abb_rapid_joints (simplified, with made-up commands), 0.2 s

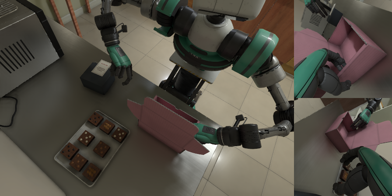R joints 96 84 -74 127 112 -60 -58, 431 -205 1029, 42 0 -91, 0 100 0, 55, tips 15 12 125, 24 82 126, 6 82 125, -10 40 66, -21 39 59. L joints 38 62 -21 120 96 -70 -56, 462 178 963, 34 -10 -93, -1 99 -11, 32, tips 15 -23 124, 24 -70 125, 6 -70 125, -10 -40 66, -22 -40 59. Torso joints 224. Base. Camera 731 106 1586, -45 -24 -86, -58 81 8
T_ROB_R: MoveAbsJ [96.1,84.3,-74.2,126.9,112.1,-59.6,-57.6], v10, fine, tool0;
T_ROB_R: g_MoveTo 55.4;
T_ROB_R: Set_thumb [15.2,11.6,124.6];
T_ROB_R: Set_index [23.5,81.8,125.6];
T_ROB_R: Set_middle [5.9,82.1,125.4];
T_ROB_R: Set_ring [-10.1,40.5,65.8];
T_ROB_R: Set_little [-21.1,38.8,59.5];
T_ROB_L: MoveAbsJ [38.4,61.8,-21.3,119.5,95.8,-69.6,-56.4], v10, fine, tool0;
T_ROB_L: g_MoveTo 31.6;
T_ROB_L: Set_thumb [14.9,-23.4,124.2];
T_ROB_L: Set_index [23.6,-69.9,125.3];
T_ROB_L: Set_middle [5.9,-70.1,125.4];
T_ROB_L: Set_ring [-9.6,-40.3,66.1];
T_ROB_L: Set_little [-21.6,-39.7,58.6];
Set_torso [224.4];
Set_base [0.0,0.0,0.0];

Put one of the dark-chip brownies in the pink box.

T_ROB_R: g_MoveTo 55.6;
T_ROB_R: Set_thumb [15.2,11.2,124.6];
T_ROB_R: Set_index [23.5,82.0,125.6];
T_ROB_R: Set_middle [6.0,82.3,125.3];
T_ROB_R: Set_ring [-10.2,40.9,65.8];
T_ROB_R: Set_little [-21.5,38.8,59.3];
T_ROB_L: g_MoveTo 31.5;
T_ROB_L: Set_thumb [15.2,-23.1,124.2];
T_ROB_L: Set_index [23.6,-70.0,125.3];
T_ROB_L: Set_middle [5.9,-70.2,125.3];
T_ROB_L: Set_ring [-9.6,-40.4,65.9];
T_ROB_L: Set_little [-21.4,-38.7,59.8];
Set_base [0.1,0.1,0.0];
